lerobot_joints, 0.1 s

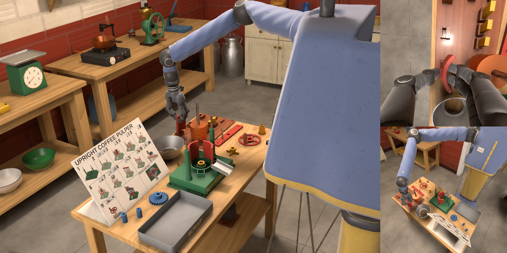R joints 94 39 -125 74 -63 4 -50, 882 -470 110, 2 -14 -99, -100 5 -3, 11, tips 0 -18 176, 15 15 178, -15 15 178. Torso joints 799. Base. Camera -177 1094 1057, 47 -75 -47, -86 -50 -6
{"j1.pos": 94.1, "j2.pos": 39.4, "j3.pos": -124.9, "j4.pos": 74.2, "j5.pos": -63.2, "j6.pos": 3.9, "j7.pos": -50.3, "grip.pos": 7, "thumb_x.pos": 0.0, "thumb_y.pos": -18.1, "thumb_z.pos": 175.6, "index_x.pos": 15.2, "index_y.pos": 15.3, "index_z.pos": 177.5, "middle_x.pos": -15.2, "middle_y.pos": 15.3, "middle_z.pos": 177.8, "t1.pos": 799.2, "forward.pos": 0.0, "left.pos": 0.0, "turn_left.pos": 0.0}

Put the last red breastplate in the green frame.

{"j1.pos": 95.1, "j2.pos": 39.8, "j3.pos": -124.6, "j4.pos": 75.1, "j5.pos": -64.1, "j6.pos": 3.9, "j7.pos": -50.2, "grip.pos": 0, "thumb_x.pos": 0.0, "thumb_y.pos": 17.1, "thumb_z.pos": 155.5, "index_x.pos": 15.2, "index_y.pos": -12.3, "index_z.pos": 164.2, "middle_x.pos": -15.2, "middle_y.pos": -13.7, "middle_z.pos": 163.8, "t1.pos": 799.5, "forward.pos": 0.0, "left.pos": 0.0, "turn_left.pos": 0.0}
